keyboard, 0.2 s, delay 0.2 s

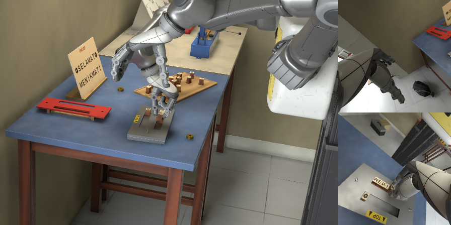R 40 760 1745, -13 99 2, 98 13 -15, 5, tips 16 35 134, 17 63 136, 7 48 68, -11 47 61. L -23 483 1315, 0 100 0, 98 0 -21, 104, tips 9 10 133, 25 -112 135, 6 -113 135, -11 -113 131. Base. Camera 815, 3 40 92, 100 -9 0

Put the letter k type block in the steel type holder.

R> d1 f3 w1 l1 x5 thumb 0 1 0 index 1 -1 0
